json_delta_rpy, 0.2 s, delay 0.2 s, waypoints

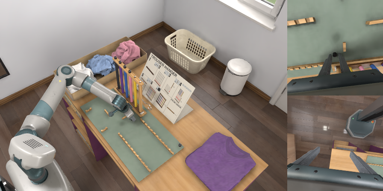R 332 -506 312, 0 0 -100, 0 100 0, 128. L 669 239 30, 34 0 -94, 0 100 0, 28. Base. Camera 143 -552 1442, 39 49 -78, 79 -62 0

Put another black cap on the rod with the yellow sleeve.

{"right": {"position": {"x": 0.3, "y": -0.2, "z": -0.3}, "rotation": {"roll": -0.1, "pitch": -0.1, "yaw": 0.0}}, "left": {"position": {"x": 0.0, "y": 0.2, "z": 0.6}, "rotation": {"roll": -0.1, "pitch": 0.1, "yaw": 0.0}, "grip": 0.00}, "base": {"forward": 0.0, "left": 0.1, "turn_left": 0.0}}
